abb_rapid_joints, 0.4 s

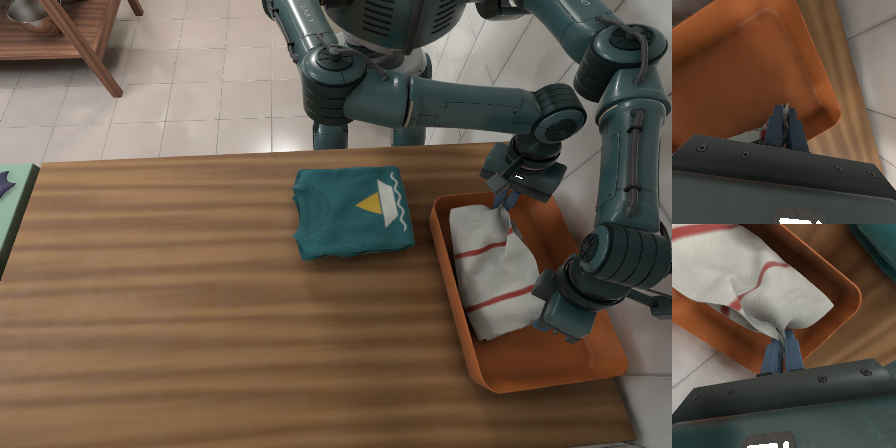R joints 93 -6 -91 73 -95 82 -57, 469 137 136, 18 10 -98, -67 -72 -20, 5. L joints 96 5 -107 34 96 -78 -104, 678 138 135, 21 10 -97, 72 -68 9, 6. Torso joints 347. Base. Camera 709 -225 665, -41 8 -91, 12 99 3
T_ROB_R: MoveAbsJ [93.5,-6.5,-91.0,72.6,-95.4,82.1,-56.9], vmax, fine, tool0;
T_ROB_R: g_MoveTo 5.1;
T_ROB_L: MoveAbsJ [96.4,5.1,-107.0,34.2,95.9,-78.1,-103.7], vmax, fine, tool0;
T_ROB_L: g_MoveTo 6.1;
Set_torso [346.8];
Set_base [0.0,0.0,0.0];

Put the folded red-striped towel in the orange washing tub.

T_ROB_R: MoveAbsJ [92.9,-7.2,-91.3,72.0,-96.0,81.2,-56.7], vmax, fine, tool0;
T_ROB_R: g_MoveTo 4.9;
T_ROB_L: MoveAbsJ [95.9,5.8,-107.1,34.6,95.5,-77.8,-103.9], vmax, fine, tool0;
T_ROB_L: g_MoveTo 5.4;
Set_base [0.2,0.2,0.0];
